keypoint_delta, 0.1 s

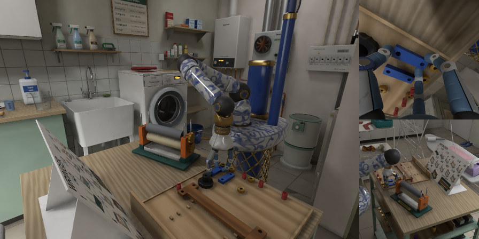R 162 416 678, 0 100 0, 76 0 64, 52, tips 0 -62 148, 19 10 152, -16 8 152. Base. Camera 444, 0 30 95, 100 -1 0

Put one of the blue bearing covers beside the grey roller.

R499503500511500510487501490t500506498i489496497m510496497 B500500500
